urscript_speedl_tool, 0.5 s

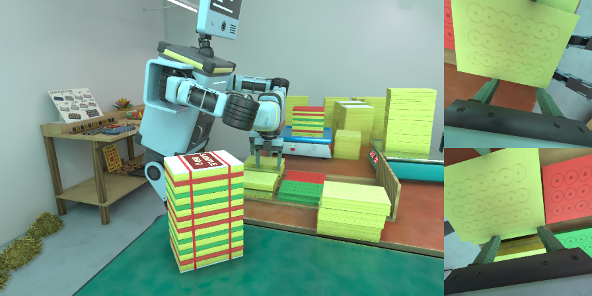R 187 395 1106, -1 100 -4, 94 0 -33, 76. L 180 396 1252, 0 100 3, -94 -1 33, 75. Base. Camera 464, 0 27 96, 100 2 0

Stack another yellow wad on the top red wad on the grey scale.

speedl(in_tool([0.033, 0.044, -0.149, -0.01, 0.00, 0.24]), a=5) # right
rq_move(79) # right
speedl(in_tool([-0.047, -0.074, -0.148, 0.00, 0.01, 0.24]), a=5) # left
rq_move(81) # left
set_base([0.000, 0.000, 0.000])
